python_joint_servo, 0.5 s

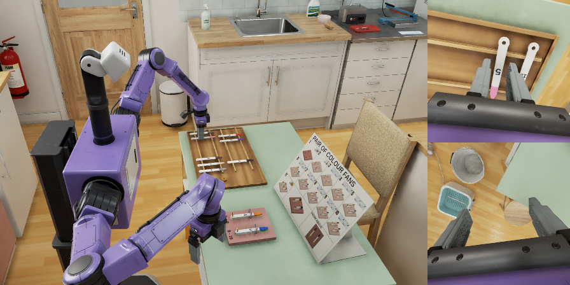R joints 152 78 48 124 -27 -123 129, 383 -317 1052, 0 0 -100, 68 74 0, 94. L joints 158 48 -35 97 -21 -45 -7, 358 592 838, 0 0 -100, -15 99 0, 28. Torso joints 715. Base. Camera 372 -1056 1910, 3 83 -56, 100 -3 1
right.servo_j([2.653, 1.355, 0.840, 2.173, -0.470, -2.152, 2.259])
right.gripper.move(0.094)
left.servo_j([2.751, 0.829, -0.614, 1.699, -0.364, -0.791, -0.129])
left.gripper.move(0.028)
torso.move(0.715)
base.move(0.000, 0.000, 0.000)

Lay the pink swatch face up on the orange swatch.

right.servo_j([2.653, 1.353, 0.840, 2.172, -0.470, -2.151, 2.259])
left.servo_j([2.726, 0.845, -0.603, 1.690, -0.376, -0.771, -0.133])
